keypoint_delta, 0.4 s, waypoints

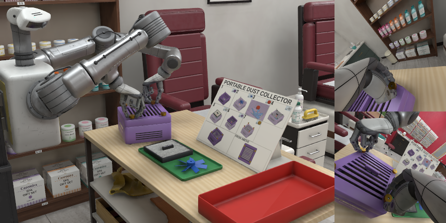R -156 534 1620, -1 100 1, 98 1 19, 23, tips 15 30 134, 25 69 136, 7 69 135, -11 47 60. L -73 536 1832, 0 100 0, 93 0 -36, 18, tips 16 -32 134, 25 -67 135, 7 -66 134, -11 -47 60. Base. Camera 669, 0 31 95, 100 1 0

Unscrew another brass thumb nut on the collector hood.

R498500501508500539498500457t500498500i500504500m500505500r500498504 L500501502486499526518499475t501487496i499506498m500505498r500500500 B500500500
